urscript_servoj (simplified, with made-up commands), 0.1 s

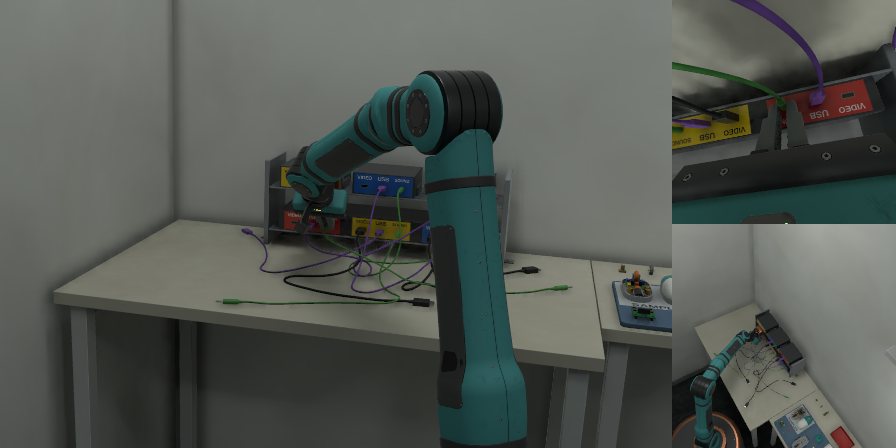R joints -37 12 103 -52 35 73, 779 410 73, 75 0 -66, 1 100 1, 9. Camera -1082 0 565, 95 20 -25, 21 -98 4
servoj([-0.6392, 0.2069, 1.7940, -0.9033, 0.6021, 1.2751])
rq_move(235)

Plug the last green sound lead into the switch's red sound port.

servoj([-0.6307, 0.2187, 1.7812, -0.9030, 0.5936, 1.2689])
rq_move(255)
